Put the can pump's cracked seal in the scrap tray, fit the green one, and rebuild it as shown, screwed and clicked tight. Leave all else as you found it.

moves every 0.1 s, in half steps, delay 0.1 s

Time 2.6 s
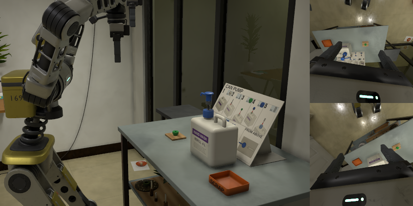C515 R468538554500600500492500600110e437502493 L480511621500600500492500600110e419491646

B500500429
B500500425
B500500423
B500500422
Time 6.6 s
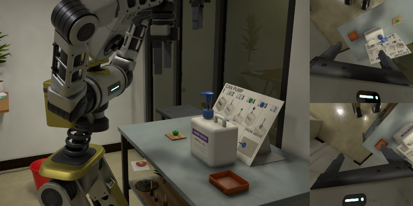C515 R510538496500600500522500598110e457501447 L540511558500600500522500598110e493491596

B500500579
B500500579
B500500578
B500500575
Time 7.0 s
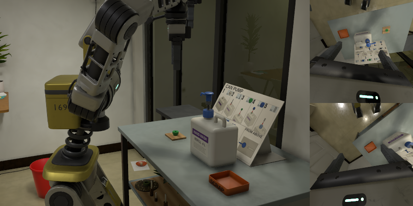C515 R520538514500600500498500600110e480501454 L534511582500600499498501600110e479491607

B500500571
B500500566
B500500560
B500500553
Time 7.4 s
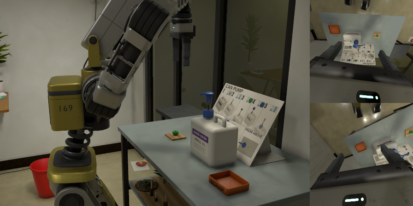C515 R524538532500600500477500597110e499501465 L524511601500600499477501597110e464491614

B500500544
B500500535
L500500498 B500500527
R501500498 B500500517
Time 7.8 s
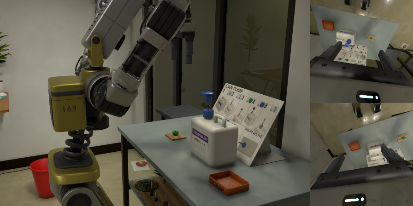C515 R525538543500600500465500594110e510501474 L517511611500600500464501593110e454491617

L502500499 B500500507
hold
L501500498
hold
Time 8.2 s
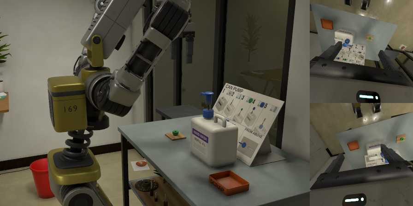C515 R526538544500600500463500593110e512502476 L516511612500600500463500593110e453491617

hold
hold
R520516498500510500460 L509512497500490500460
R543532494500520500460 L521526494500478500460e511506512
R561544491500526500460 L531538493500472500460e518510516
